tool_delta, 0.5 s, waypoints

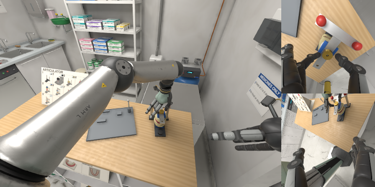R 260 331 197, -57 74 35, 82 52 23, 126, tips 0 -75 145, 23 74 147, 0 74 147, -23 74 147. L 129 539 510, 0 100 -1, 90 0 43, 38, tips 0 28 145, 23 -93 137, 0 -28 146, -23 -93 137. Base. Camera 695, 0 62 78, 100 0 0

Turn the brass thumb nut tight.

R500500500 L500500500501500380499t500500500i500491492r500494494 B500500500
